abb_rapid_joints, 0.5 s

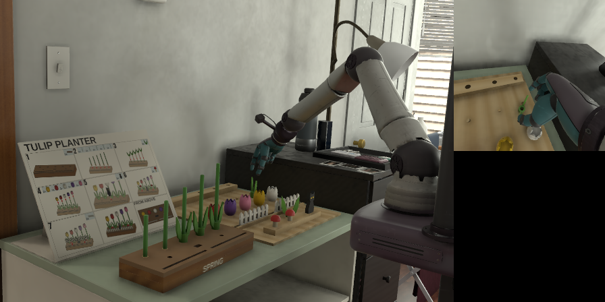R joints 36 51 13 73 5 17 11, 698 -276 111, 22 27 -94, 77 -64 0, 42, tips 15 7 124, 15 86 126, 6 43 75, -10 40 66, -21 40 60. Torso joints 613. Base. Camera -331 1245 495, 60 -78 -17, -79 -61 5
MoveAbsJ [36.1,50.8,12.6,72.9,5.1,16.7,10.7], vmax, fine, tool0;
g_MoveTo 42.4;
Set_thumb [14.8,7.2,124.4];
Set_index [15.0,85.9,125.5];
Set_middle [6.5,43.3,74.6];
Set_ring [-9.7,40.3,66.0];
Set_little [-21.1,39.5,59.5];
Set_torso [612.5];
Set_base [0.0,0.0,0.0];

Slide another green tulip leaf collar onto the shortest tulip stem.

MoveAbsJ [37.7,53.1,14.5,72.0,5.0,15.8,8.5], vmax, fine, tool0;
g_MoveTo 41.8;
Set_thumb [14.8,7.3,124.4];
Set_index [14.3,85.6,125.6];
Set_little [-21.8,39.6,59.1];
Set_base [0.0,0.1,0.0];
